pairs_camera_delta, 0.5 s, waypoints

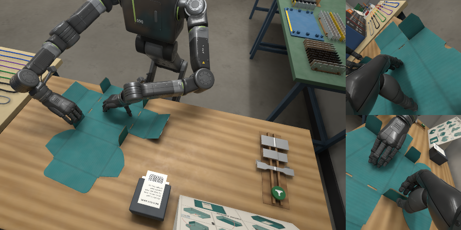R -435 1 823, -3 52 85, 93 32 -16, 16, tips 15 32 124, 21 62 125, 4 63 126, -12 63 122, -28 65 109. L -264 -23 913, -8 57 82, 93 34 -15, 96, tips 15 13 123, 21 -106 124, 5 -105 124, -13 -107 122, -27 -102 104. Base. Camera 762, 5 -57 -82

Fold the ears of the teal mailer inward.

R: position x=-1 y=+1 z=+1 rotation rx=+0.1 ry=+0.0 rz=+0.0 grip=-11 thumb thumb_x=+0 thumb_y=+5 thumb_z=+0 index index_x=+0 index_y=-5 index_z=+0 middle middle_x=+0 middle_y=-7 middle_z=+0 ring ring_x=+0 ring_y=-7 ring_z=+0 little little_x=+0 little_y=-7 little_z=+0 | L: position x=+2 y=+7 z=+10 rotation rx=+0.0 ry=+1.4 rz=-0.9 thumb thumb_x=+0 thumb_y=-2 thumb_z=+1 index index_x=+0 index_y=+0 index_z=+0 middle middle_x=-2 middle_y=-3 middle_z=+2 ring ring_x=+0 ring_y=+0 ring_z=+0 little little_x=-1 little_y=-2 little_z=-1 | base forward=+0 left=+0 turn_left=+0.0
